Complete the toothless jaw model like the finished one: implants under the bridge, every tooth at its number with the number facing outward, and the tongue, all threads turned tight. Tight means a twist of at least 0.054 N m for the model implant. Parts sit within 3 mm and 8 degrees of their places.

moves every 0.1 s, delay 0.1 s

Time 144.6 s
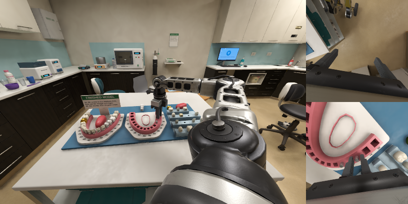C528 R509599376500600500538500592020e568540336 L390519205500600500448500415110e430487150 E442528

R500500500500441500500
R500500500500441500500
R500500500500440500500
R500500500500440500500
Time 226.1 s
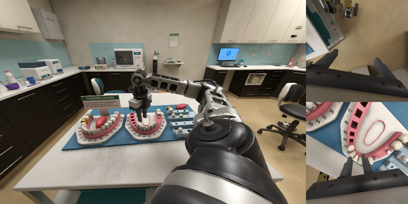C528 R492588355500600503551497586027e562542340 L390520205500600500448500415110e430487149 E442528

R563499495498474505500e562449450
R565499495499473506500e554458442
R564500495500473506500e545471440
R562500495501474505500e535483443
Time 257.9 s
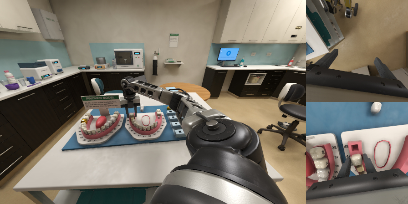C528 R467602379500600500597500524037e530558347 L390520205500600500448500415110e430487149 E442528

R500479499
R503477499500499500506
R513484496500494501500
R527494493500488501500
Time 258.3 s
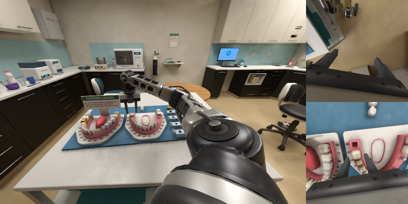C528 R468593379500600500597500525043e530556347 L390520205500600500448500415110e430487149 E442528

R543499489500482502500
R555500486500476502500
R561500484500473502500
R563500483500473503500
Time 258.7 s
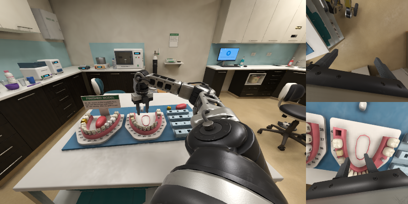C528 R491592373497600500582503557043e557546342 L390520205500600500448500415110e430487149 E442528

R563499482500473503500
R563499483501472503500e548452457
R563500483501472503500e541462453
R563500483501473503500e536472451
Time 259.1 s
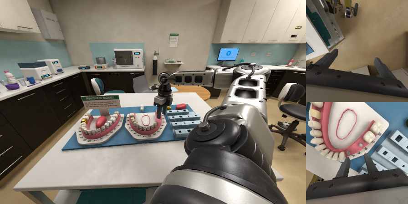C528 R515592367493600500556504583043e576529329 L390520205500600500448500415110e430487149 E442528

R563500484502473502500e531481451
R563500484502473502500e527490451
R562500484502473502500e523497453
R559499485503474502500e520503455
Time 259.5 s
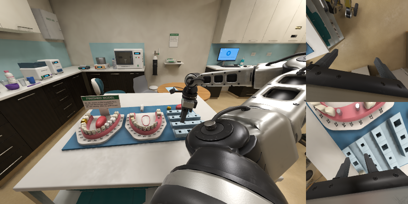C528 R543592360489599499519503598043e590519307 L390520205500600500448500415110e430487149 E442528

R547500487502478502500
R534501490501484501500
R518504496501491500500
R507507499
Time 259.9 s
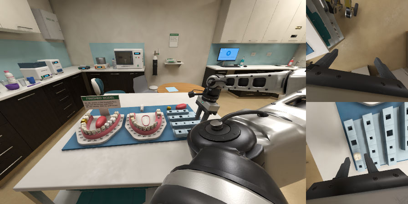C528 R562593355486599499489500599043e597522291 L390520205500600500448500415110e430487149 E442528

R501508500
R500506500
R500504500
hold
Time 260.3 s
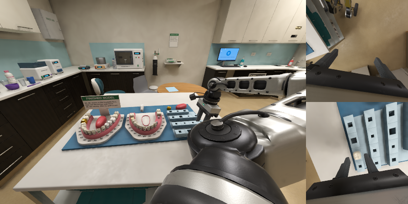C528 R562595354486599499489500599043e597522291 L390520205500600500448500415110e430487149 E442528

hold
hold
R499503500
R500508500
R500515500
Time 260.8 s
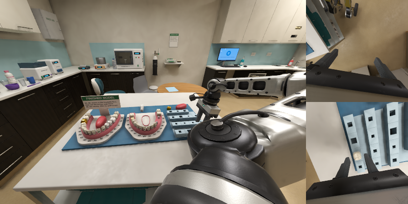C528 R562597354486599499489500599043e597523292 L390520205500600500448500415110e430487149 E442528

R500520501
R500517501
R500511500
hold
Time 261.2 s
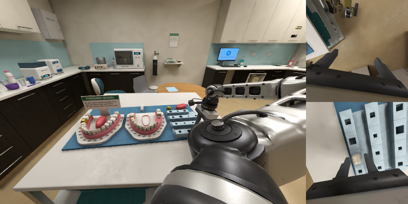C528 R562604355486599499489500599043e597524293 L390520205500600500448500415110e430487149 E442528

R500501500
R500500500500500500460
R500500500500500500460
R500500500500500500465
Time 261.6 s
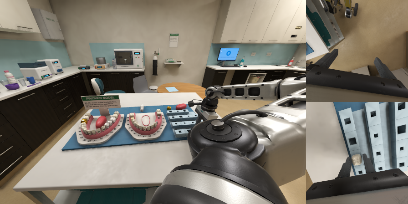C528 R562605355486599499489500599027e597524294 L390520205500600500448500415110e430487149 E442528

hold
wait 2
R500493500
R500483500
R499469500
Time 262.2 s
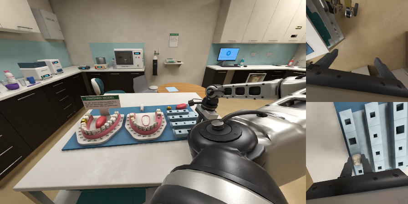C528 R562601355486599499489500599026e597523293 L390520205500600500448500415110e430487149 E442528

R496460501500501500500e499492494
R486467505499507500500
R472481510499513499500
R455492516499520498500
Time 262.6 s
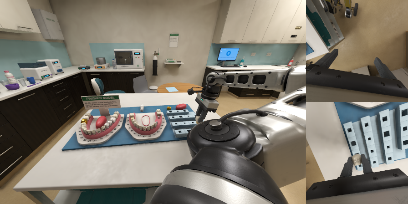C528 R555588357487599499499501600026e595519295 L390520205500600500448500415110e430487149 E442528

R444498520500526498500
R438501521500528499500e478500546
R437501522500529499500e475508549
R438500522500530499500e470514550
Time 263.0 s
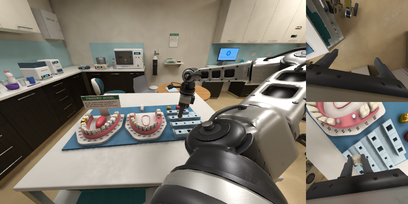C528 R533587364490599503533501594026e588517309 L390520205500600500448500415110e430487149 E442528

R438500522501530500500e466522549
R437500522501530500500e463536548
R437500522501530500500e457552546
R440501521502529501500e449563540
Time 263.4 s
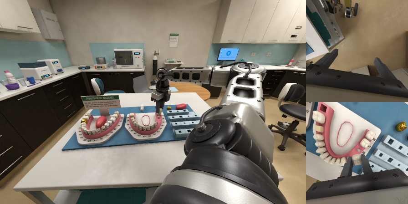C528 R505587374494600507571500570026e574528331 L390520205500600500448500415110e430487149 E442528

R442501521502528501500e440560532
R441499521502527501500
R438497521503527501500
R447499517502524501500
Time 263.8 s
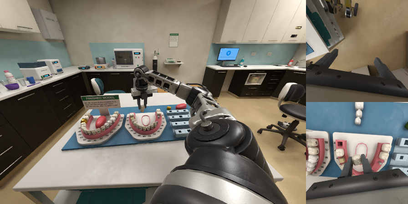C528 R480587383496599511594500535026e547552345 L390520205500600500448500415110e430487149 E442528

R460500513502518501500
R477505508502510501500
R490511504502504501500
R498513502501501500500
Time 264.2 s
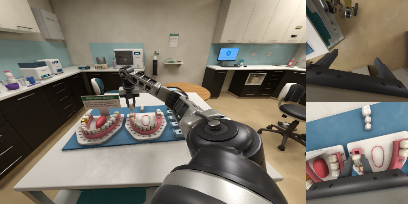C528 R465589388498599513599500512026e526557347 L390520205500600500448500415110e430487149 E442528

R500510500
R500506500
hold
hold
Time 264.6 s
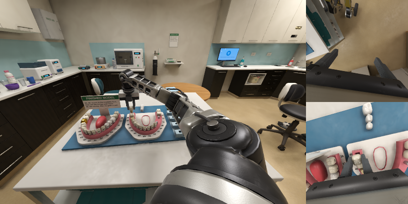C528 R465593388499599514599500512026e526559347 L390520205500600500448500415110e430487149 E442528

hold
R500501500
R500504500
R500509500
R500514500
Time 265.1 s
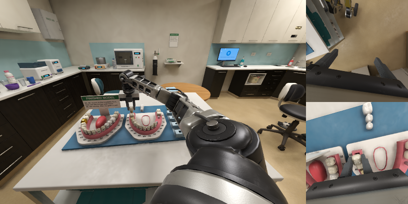C528 R465594388499599514599500512026e526559346 L390520205500600500448500415110e430487149 E442528

R501516500
R500516500
R499511500
R499506500
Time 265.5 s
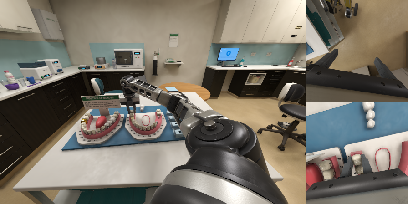C528 R465601388499599514599500512026e527561346 L390520205500600500448500415110e430487149 E442528

hold
hold
hold
R499501500500500501510
R499501500500500501509
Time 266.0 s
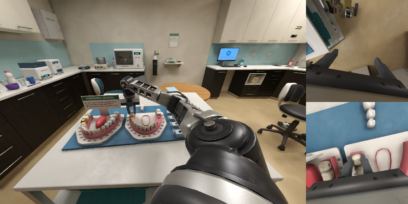C528 R465601388499599514599500512028e528562346 L390520205500600500448500415110e430487149 E442528

hold
hold
R501500500
hold
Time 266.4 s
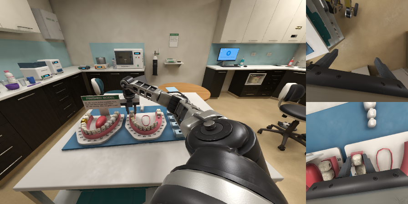C528 R465601388498599514599500512035e528562346 L390520205500600500448500415110e430487149 E442528

hold
hold
R500493500
R500485500
R500478501
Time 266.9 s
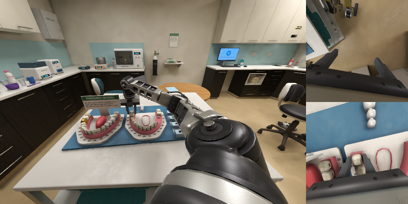C528 R465600388498599514599500512035e528561346 L390520205500600500448500415110e430487149 E442528

R502476504501500500505
R507484515503500500500
R514494530506501500500
R521499546509502501500
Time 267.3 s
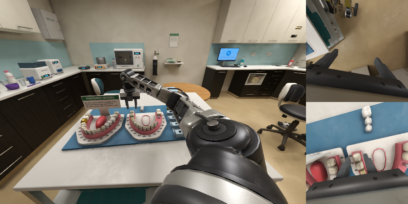C528 R466592391498599516599500512040e527558347 L390520205500600500448500415110e430487149 E442528

R525500555511503501500
R523502549510502501500
R518506538509501501500
R510516522
